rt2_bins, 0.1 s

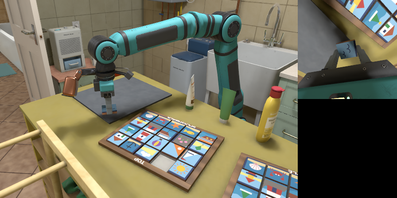R 770 -167 66, -3 -1 -100, 52 86 -3, 54. Camera 1180 494 507, -60 -64 -47, -73 68 1

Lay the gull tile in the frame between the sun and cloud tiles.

0 130 151 128 127 129 111 152
